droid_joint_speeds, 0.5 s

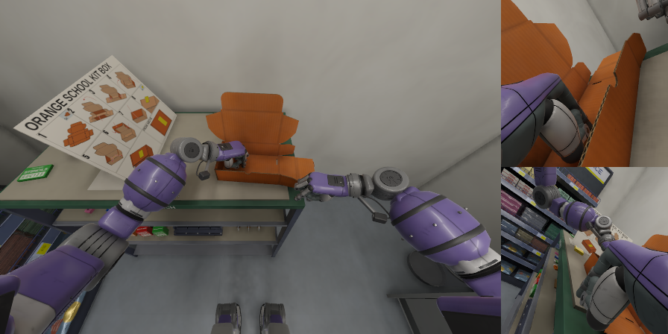R joints 18 49 -17 104 114 -60 -79, 364 -146 923, 9 53 -85, 15 83 53, 0, tips 21 44 80, 18 48 125, 6 43 75, -10 40 66. L joints 43 25 -33 92 64 -53 -36, 508 29 903, 16 -27 -95, -47 82 -31, 0, tips 22 -44 81, 17 -47 124, 6 -44 75, -10 -40 66. Torso joints 498. Base. Head 0 52. Camera 122 0 1384, 62 0 -79, 0 -100 0

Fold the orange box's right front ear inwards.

[0.47, -0.17, -0.18, -0.45, -0.07, -0.24, 0.07, 1.00, 0.000, 0.000, 0.000, 0.000, 0.000, 0.000, 0.000, 0.000, 0.000, 0.000, 0.000, 0.000, 0.00, 0.00, 0.00, -0.03, 0.01, 0.01, -0.03, 1.00, 0.000, 0.000, 0.000, 0.001, 0.001, -0.002, 0.000, 0.000, 0.000, 0.000, 0.000, 0.000, -0.001, 0.000, 0.000, 0.000, 0.00, 0.00]
